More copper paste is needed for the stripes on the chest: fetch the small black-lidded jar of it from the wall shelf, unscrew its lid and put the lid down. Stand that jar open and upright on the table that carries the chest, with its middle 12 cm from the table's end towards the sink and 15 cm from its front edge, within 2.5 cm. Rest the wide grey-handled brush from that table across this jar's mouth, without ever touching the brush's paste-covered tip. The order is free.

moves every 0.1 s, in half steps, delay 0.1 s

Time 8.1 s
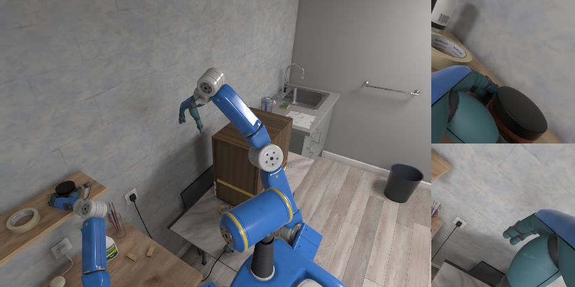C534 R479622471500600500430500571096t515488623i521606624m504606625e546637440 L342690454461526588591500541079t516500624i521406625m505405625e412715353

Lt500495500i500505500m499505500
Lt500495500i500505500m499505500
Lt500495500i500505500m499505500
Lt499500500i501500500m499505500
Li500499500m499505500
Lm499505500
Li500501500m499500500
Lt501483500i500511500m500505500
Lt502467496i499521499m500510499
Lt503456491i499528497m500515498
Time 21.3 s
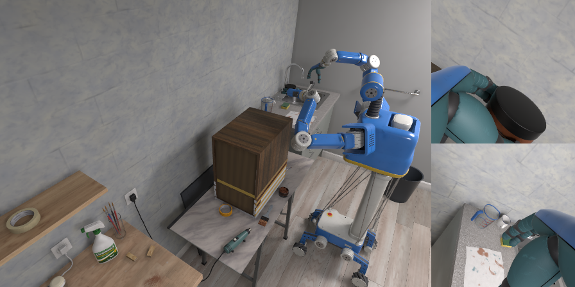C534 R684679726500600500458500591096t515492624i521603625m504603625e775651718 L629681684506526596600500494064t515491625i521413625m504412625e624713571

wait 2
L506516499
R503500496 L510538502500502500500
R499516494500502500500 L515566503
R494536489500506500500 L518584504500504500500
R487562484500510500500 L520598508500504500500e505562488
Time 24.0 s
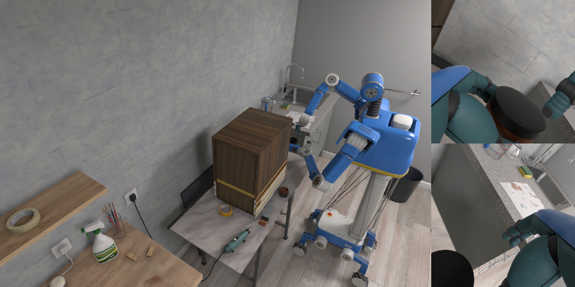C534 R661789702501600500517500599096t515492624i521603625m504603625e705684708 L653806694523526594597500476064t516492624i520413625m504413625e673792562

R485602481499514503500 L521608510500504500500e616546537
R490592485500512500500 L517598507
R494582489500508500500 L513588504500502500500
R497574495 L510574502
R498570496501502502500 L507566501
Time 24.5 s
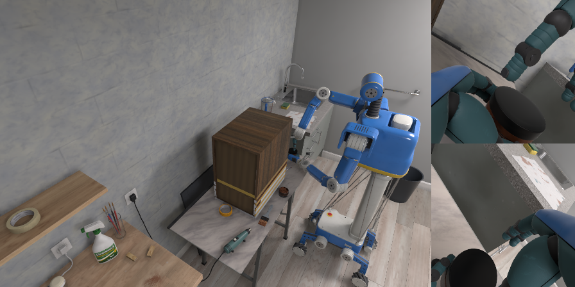C534 R658812698501600500526500597096t515492624i521603625m504603625e697702704 L656830696526525593596500473064t515492624i520413625m504413625e697799570

R501556497 L505554502498500501500
R501540497e500548504 L504540500e517496527
R500520500e506532511 L502520499e508498520
Le506498512
hold
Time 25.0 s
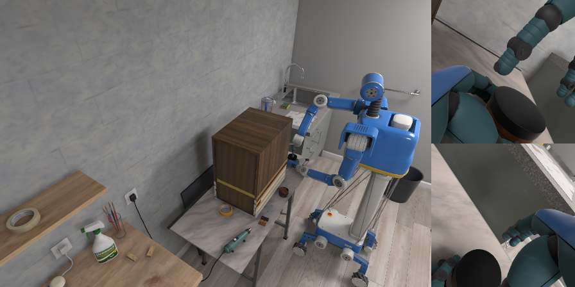C534 R657825697500600500527500596096t515492624i521603625m504603625e696715703 L657843696526526593596500473064t515492624i520413625m504413625e709799581

hold
hold
R502498499 L502500499
L502504499
L502506499e497500506
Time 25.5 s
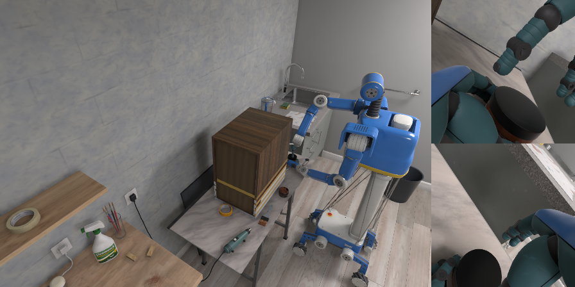C534 R657825697500600500527500596096t515492624i521603625m504603625e696715703 L657843696526526593596500473064t515492624i520413625m504413625e709799582

L502508499e494500505
L502510499e495500507
L502496499e498500501
hold
hold
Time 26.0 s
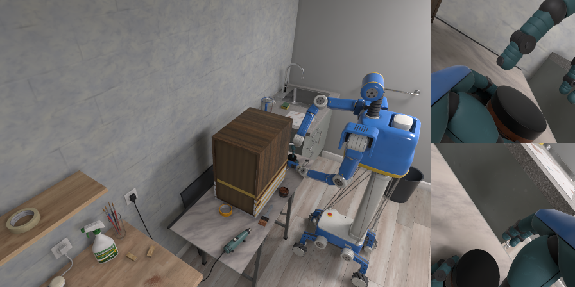C534 R657825697500600500527500596096t515492624i521603625m504603625e696715703 L657845696526526593596500473064t516492624i520413625m505413625e709799583

hold
hold
hold
R502514499500506500500i500499500m500499500e502528504 L501498497
R503530501500512500500t500502501i500497501m500497500e507554510
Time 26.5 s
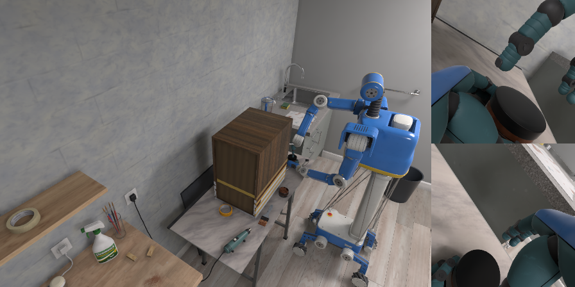C534 R657825697500600500527500596096t515492624i521603625m504603625e696715703 L657845696526526593596500473064t515492624i520413625m505413625e709799582

R503540501500512500500m500498500e514564513
R503538501500510500500t500503500i500498500m500499500e511558508 Le496496505
R504536500t500508501i500496500m500499500e506550499
R502528499t500502500i500498500m500498500 L502498499t501458490i500529496
R502514499t500508501i500495501m500495500
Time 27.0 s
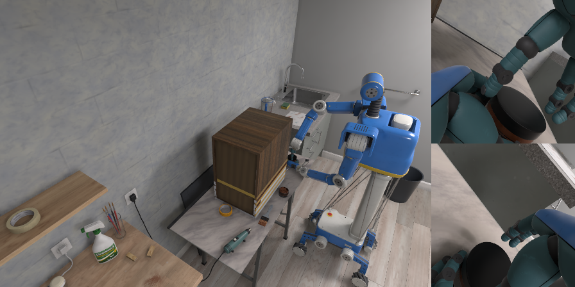C534 R658835698501600500535500594088t515496625i521598626m504600625e698729705 L657845696526526593596500473064t515492624i520413625m505413625e708799582

R502504499t500498500i500501500m500498500
hold
Rt500501499i500498499m500495500
Rt500502499
Rt500503499m500495500
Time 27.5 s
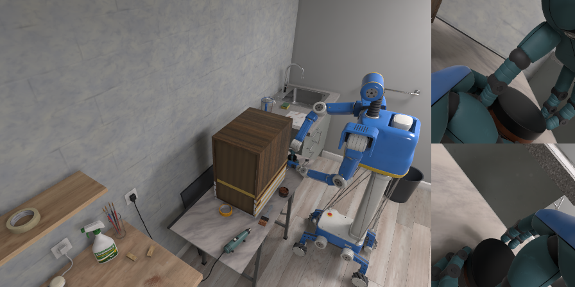C534 R658837698500600500535500594079t515500625i521594625m504593625e698731704 L657845696526526593596500473064t515492624i522413625m505413625e708799582

Rt500504500i500495500m500495500
Rt500506500i500494500m500495500
Rt500502500m500495500
Ri500495500m500495500
Ri500499500m500499500
Rt500518500i500490500m500496499
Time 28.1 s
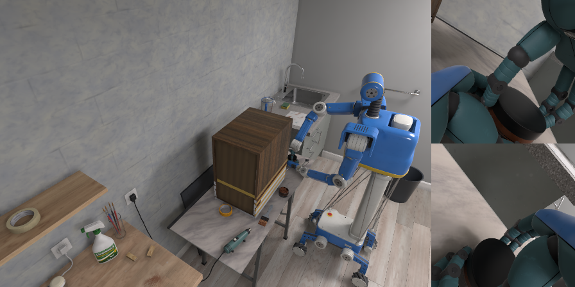C534 R658837698500600500535500594072t515501624i521588625m504587625e698731704 L657845696526526593596500473064t515492624i522413625m505413625e708799582

Rt502535497i500480499m500491499
Rt503547492i499472497m500486498 Lt503458490
hold
Rt503545491i499471496m500484498
R503498501500492500500
R503498501500482500500e506502511
R503498501500470500500e514502522
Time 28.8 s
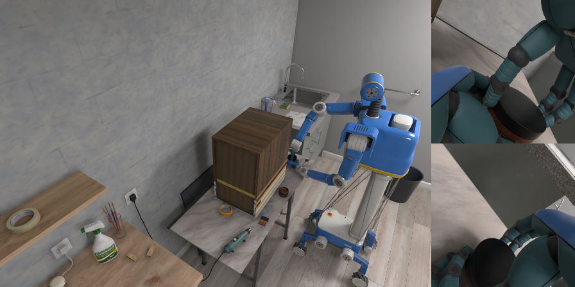C534 R657837697500600500531500595067t517504625i521587625m503586625e698730705 L657845696526526593596500473064t515492624i522413625m505413625e708800582

R503498501500462500500
R501498502501452502500t497545490m502486497
R500496500501440502500t493545490
R499496498500428500500t490545490
R499498498500418500500t488545490i501470495
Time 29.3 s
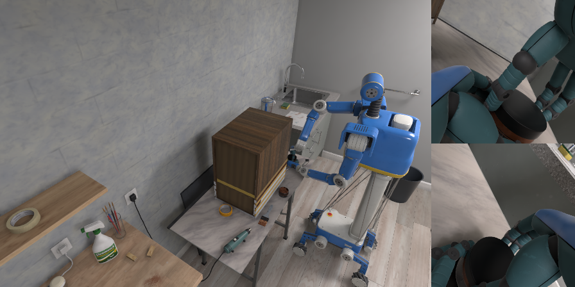C534 R658837698500600500499500600066t525505624i520587625m502584625e700728708 L657845696524526593597500475064t517492624i521413625m505413625e710799583

R500498500500414500500
R502496499500414500500
R504498500500416500500e523472535
R504498500499418498500t503545491i498472496m501484497e543494557
R505498502499428498500e554510564
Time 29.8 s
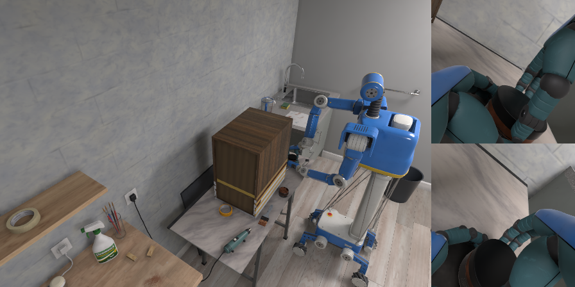C534 R657837697500600501428500569067t510505624i523587625m505587625e705719717 L658845696526526593596500473064t516492624i522413625m505413625e709799582

R505498502498440501500t505544491m500483497e556516561
R505498497498448501500e579544569
R504498498499450498500t506544491e614578581
R504498503500450500500e608570565
R505498506498450501500e569536537
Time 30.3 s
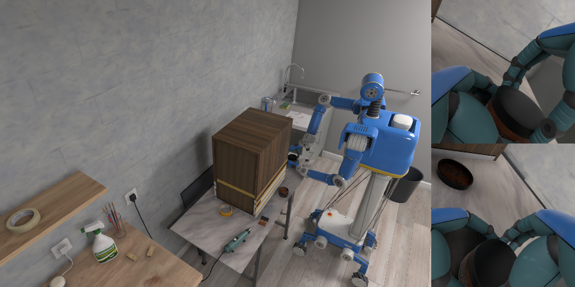C534 R657837697500600501404500528067t512505624i522587625m504587625e721728731 L658845696526526593596500473064t516492624i521414625m505413625e708799582

R504498503497442499500e541508522
R502498499499430498500e517492511
R502500499499422498500e488472499
R502500499499418498500
R501498497499416498500e413430455
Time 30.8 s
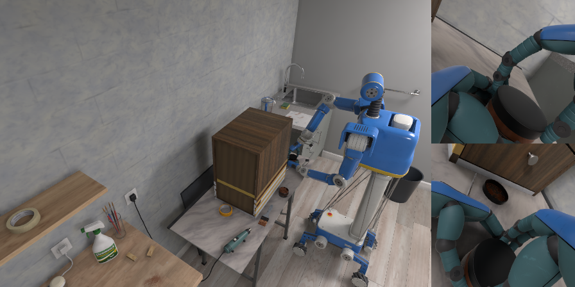C534 R658837697500600500406500466067t515505624i522587625m504587625e727727736 L658845696526526593596500473064t516492624i522414625m505413625e709799582

R500498500500418500500e398436434
R500498500500418500500
R498496501502418499500
R500496500501422497500
R501498502501432497500
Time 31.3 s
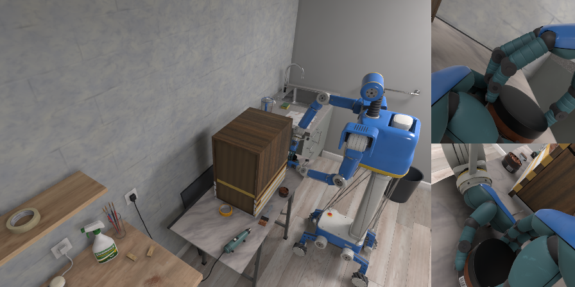C534 R657837697499600500447499415067t514505624i522587625m504587625e709718722 L658845696526526593596500473064t516492624i522414625m505413625e709799582

R503498501502444499500
R502498499502458499500
R502498499500474500500
Rt504544491i498470496
hold
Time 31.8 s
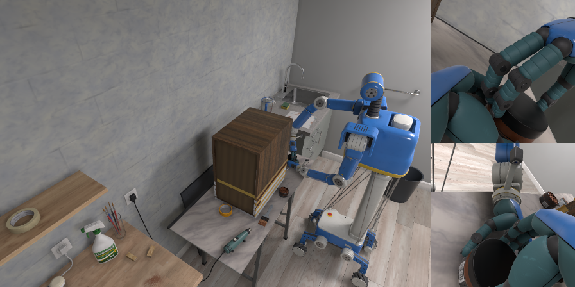C534 R657837697500600500490500400067t514505624i522587625m504587625e702722714 L658845696526526593596500473064t516492624i522414625m505413625e709799582

hold
Rt502523498i500485499m501492499
Rt499500500i501500500m501500500
Rt500498500i500502500m500502500
Rt500496500i500503500m500503500
Rt501489499i500509500m500509500
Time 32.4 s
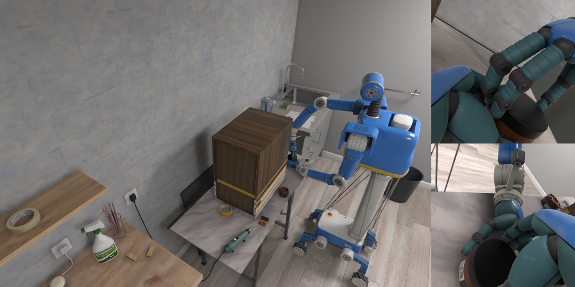C534 R657837698500600500491500400072t514503624i521590625m504589625e702722714 L658845696526526593596500473064t516492624i522414625m505413625e708799582

Ri500510500m500513500
Rt501494500i500509500m500510500
Rt500500501i499500500m500501500
R499490498500504500500t500499501i500499500m501500500
R502480499500510500500m500499500
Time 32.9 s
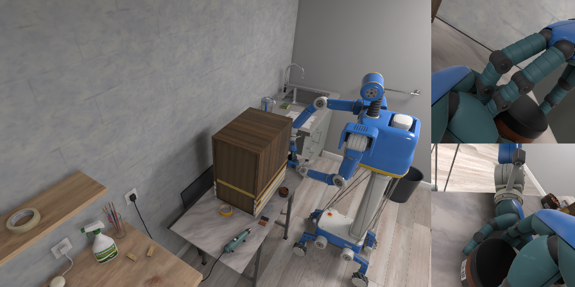C534 R658837698500600500490500401092t515494624i521600626m504600625e702722714 L657845696526526593596500473064t516492624i522413625m505413625e708799582

R502472499500520500500t500499500m500501500
R501470497500528500500t500501500
R501476497500542500500
R501486497500558500500
R502494499500574500500
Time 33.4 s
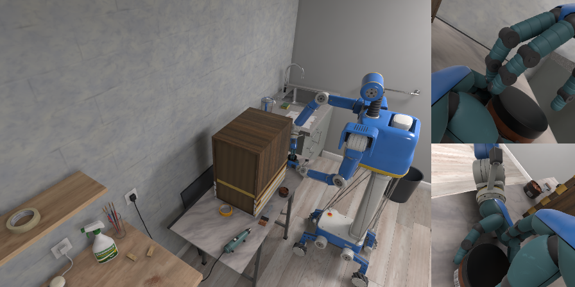C534 R657831698500600500459500409092t515493624i521600625m504601625e707713720 L657845696526526593596500473064t516492624i522413625m505413625e708799582

R501498497501588502500
R501500497501596502500
R504500498500592500500
R505498502500590500500e626618565
R505496504500594500500
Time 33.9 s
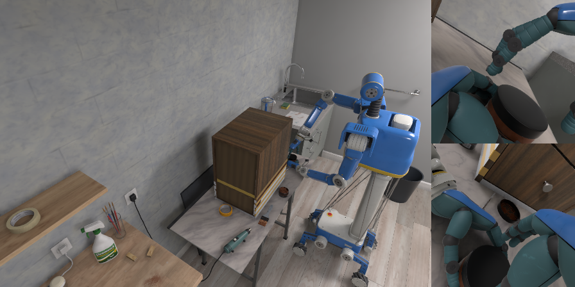C534 R658831697501600500406501466092t515493624i521600625m504601625e731727738 L657845696526526593596500473064t516492624i522413625m505413625e708799582

R498494505501600502500e573614505
R497496504503602501500
R496498497504604503500e491572469
R497500495504602503500
R497498495501602502500
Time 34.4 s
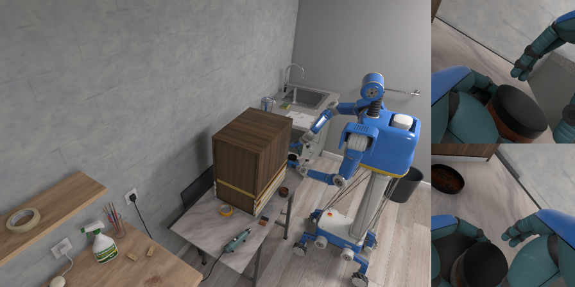C534 R658831698500600500415500553092t515493624i521600625m504601625e738749734 L657845696526526593596500473064t516492624i522413625m505413625e708799582

R500500496500602500500e441540447
R500500496502604499500e414502448
R497498495504602498500e400476446
R497498495504598498500e408472444
R498498496503586501500e436488450
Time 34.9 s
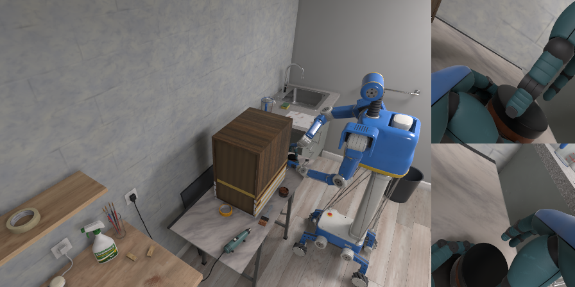C534 R658831698500600499480501598092t515493624i521600625m504601625e724752725 L657845696526526593596500473064t516492624i522413625m505413625e708799582

R498500496503570501500
R501510497502552499500e473510465
R502518499500538500500t500502500i500499500m500499500e475506470
R500522500500524500500t500509501i500495501m500497500
R500520500500514500500t500503500i500498500m500499500
